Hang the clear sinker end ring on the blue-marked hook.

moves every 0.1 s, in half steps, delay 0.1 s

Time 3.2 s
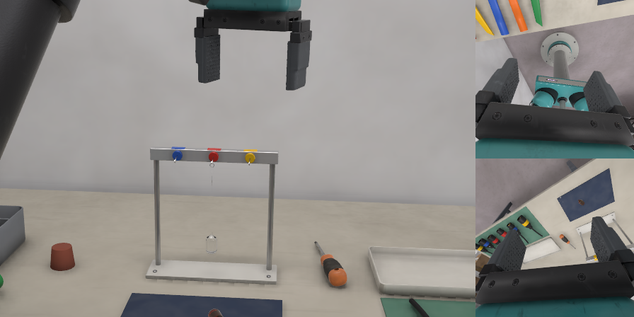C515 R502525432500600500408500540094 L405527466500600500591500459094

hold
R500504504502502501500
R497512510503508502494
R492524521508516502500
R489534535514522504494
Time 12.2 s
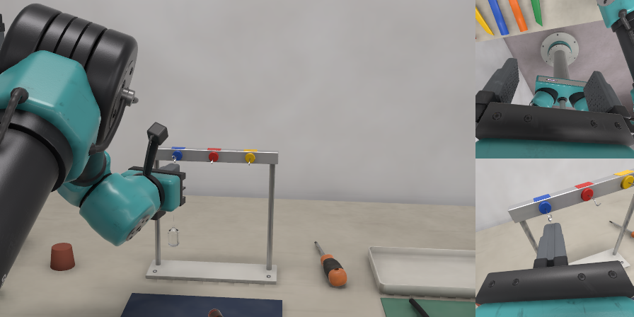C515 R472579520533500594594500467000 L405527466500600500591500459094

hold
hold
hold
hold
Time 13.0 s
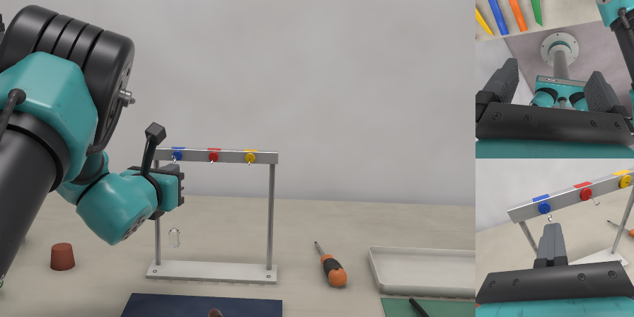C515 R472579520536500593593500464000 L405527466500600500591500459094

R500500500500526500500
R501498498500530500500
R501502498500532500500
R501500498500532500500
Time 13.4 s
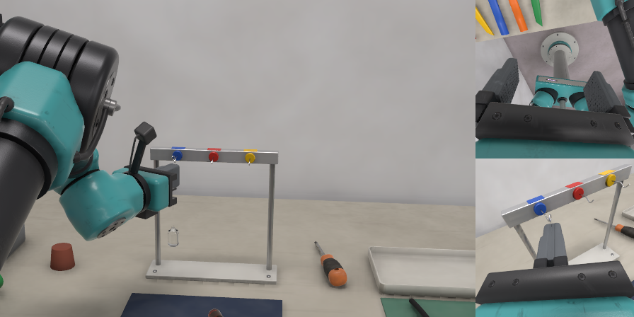C515 R472579520553500585585500447000 L405527466500600500591500459094

R500500500500528500500
R501500498500522500500
R501502498500516500500
R500500500500512500500
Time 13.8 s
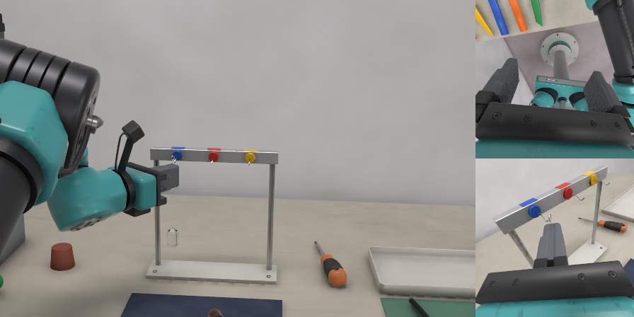C515 R472579519569500572572500431000 L405527466500600500591500459094

R500500500
R500500500500502500500
hold
hold
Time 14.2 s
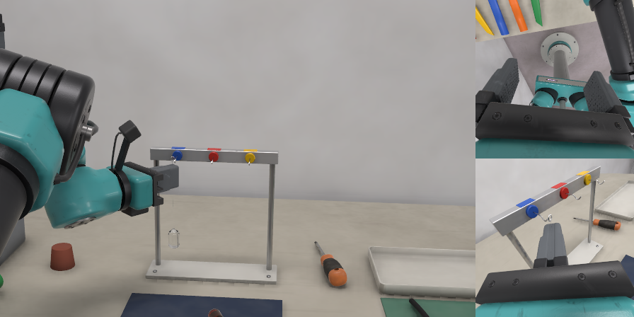C515 R472580519573500568568500427000 L405527466500600500591500459094

hold
hold
hold
hold
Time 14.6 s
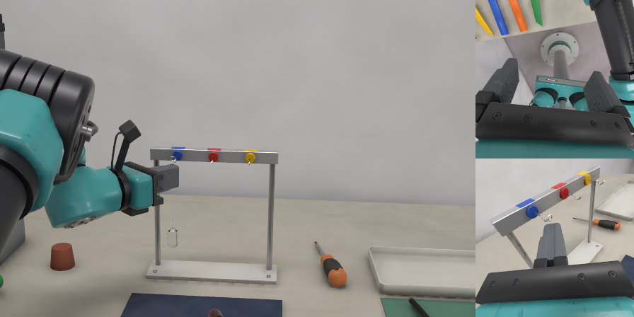C515 R472579519573500568568500427000 L405527466500600500591500459094

hold
hold
hold
hold
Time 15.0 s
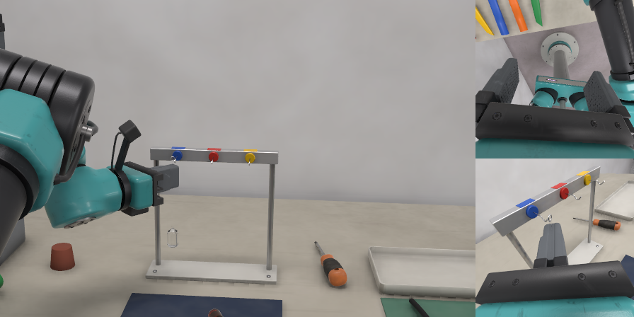C515 R472579519573500568568500427000 L405527466500600500591500459094

hold
hold
hold
hold
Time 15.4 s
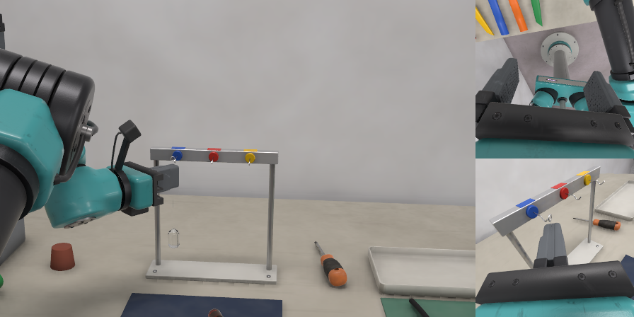C515 R472579519573500568568500427000 L405527466500600500591500459094

hold
R501502503
R501504505
R502506508
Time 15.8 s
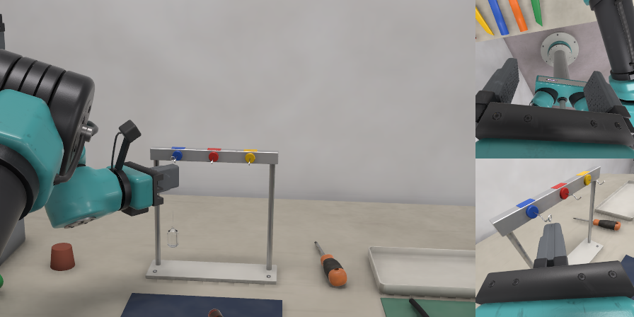C515 R472580520573500568568500427000 L405527466500600500591500459094

R501506510
R500508512
R501508510
R500508507
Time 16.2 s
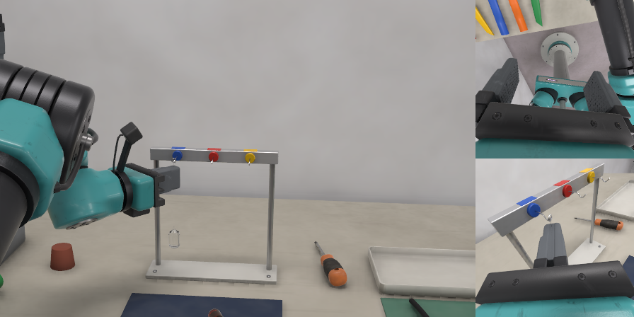C515 R473581522574500568568500426000 L405527466500600500591500459094

R501506505
R501506503
R500504500
hold
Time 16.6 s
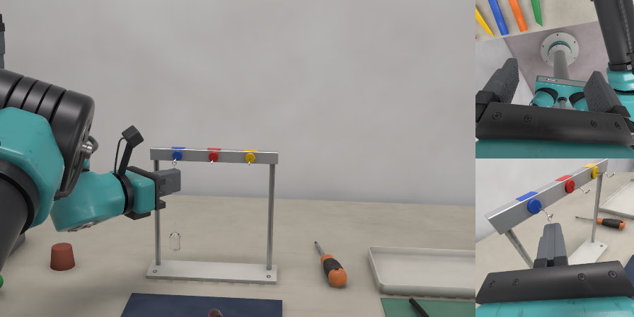C515 R473583523573500568568500427000 L405527466500600500591500459094

R500502500
hold
hold
hold
